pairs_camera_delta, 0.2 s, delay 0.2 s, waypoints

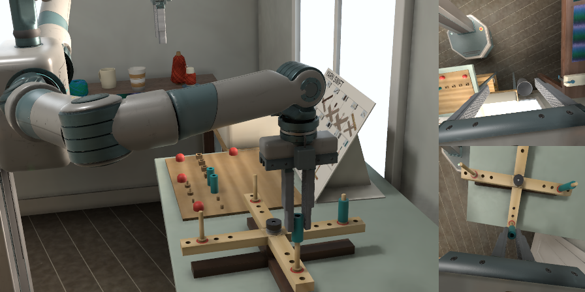R 143 140 1048, 4 94 34, 98 -10 17, 21. L -206 -384 2020, 4 94 34, -19 -33 93, 128. Base. Camera 673, -4 -94 -34

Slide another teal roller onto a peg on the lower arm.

R: position x=+1 y=+33 z=+12 rotation rx=-0.1 ry=+0.4 rz=-0.1 grip=-11 | L: position x=+0 y=+0 z=+1 | base forward=+0 left=+0 turn_left=+0.0
